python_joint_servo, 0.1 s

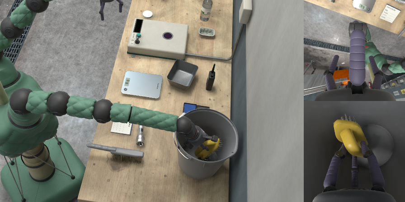R joints 44 59 7 19 -2 50 156, 648 -762 123, 49 -23 -84, -42 -91 1, 37. L joints -35 55 -10 35 -17 110 30, 568 -67 474, 0 0 -100, 0 -100 0, 102. Torso joints 297. Camera -116 -1249 1649, 38 45 -81, 80 -60 4
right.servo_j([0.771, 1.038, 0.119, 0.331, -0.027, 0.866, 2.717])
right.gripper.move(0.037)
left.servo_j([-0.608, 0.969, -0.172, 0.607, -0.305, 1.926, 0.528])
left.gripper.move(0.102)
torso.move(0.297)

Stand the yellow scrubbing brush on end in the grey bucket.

right.servo_j([0.772, 1.062, 0.105, 0.322, -0.029, 0.865, 2.725])
right.gripper.move(0.025)
